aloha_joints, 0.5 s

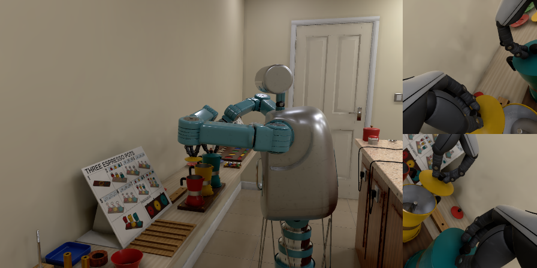R joints 132 61 -117 137 68 -59 64, 439 -186 204, 2 1 -100, 94 34 2, 23, tips 15 28 124, 24 66 126, 6 66 125. L joints 104 18 -84 110 62 -81 68, 481 -28 218, 1 0 -100, -90 43 -1, 8, tips 16 -35 125, 24 -59 125, 6 -57 126. Torso joints 258. Base. Camera -18 1403 551, 30 -94 -16, -95 -31 0
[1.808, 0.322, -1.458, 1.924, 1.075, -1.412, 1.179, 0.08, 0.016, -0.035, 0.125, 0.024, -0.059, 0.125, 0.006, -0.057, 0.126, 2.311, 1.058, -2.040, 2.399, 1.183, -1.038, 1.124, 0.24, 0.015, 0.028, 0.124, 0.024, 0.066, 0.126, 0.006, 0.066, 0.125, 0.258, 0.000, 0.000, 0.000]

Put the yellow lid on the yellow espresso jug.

[1.791, 0.287, -1.474, 2.036, 1.053, -1.434, 1.258, 0.00, 0.015, -0.041, 0.123, 0.024, -0.056, 0.125, 0.006, -0.054, 0.125, 2.307, 1.058, -2.042, 2.400, 1.177, -1.036, 1.127, 0.24, 0.015, 0.028, 0.124, 0.024, 0.066, 0.126, 0.006, 0.066, 0.125, 0.260, 0.000, 0.000, 0.000]
